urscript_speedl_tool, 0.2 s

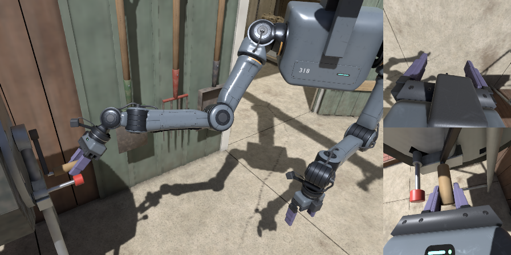R -359 627 664, -59 67 -45, -54 9 83, 32. L 425 804 640, -2 100 1, -91 -1 -40, 94. Base. Camera 1389, 2 56 83, 100 -4 0

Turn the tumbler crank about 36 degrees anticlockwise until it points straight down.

speedl(in_tool([-0.024, 0.081, 0.020, -0.42, 0.01, -0.52]), a=5) # right
rq_move(254) # right
speedl(in_tool([0.000, 0.000, 0.000, 0.00, 0.00, 0.00]), a=5) # left
rq_move(0) # left
set_base([0.000, 0.000, 0.00])
